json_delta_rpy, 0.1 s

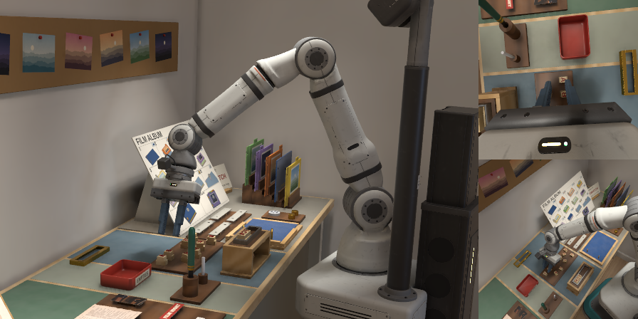R 428 353 92, -9 39 -92, 98 22 0, 27. Camera -505 1648 581, 49 -85 -19, -86 -51 4

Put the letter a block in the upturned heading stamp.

{"arm": {"position": {"x": 1.3, "y": 1.4, "z": -5.7}, "rotation": {"roll": 0.6, "pitch": 0.1, "yaw": 0.0}}}
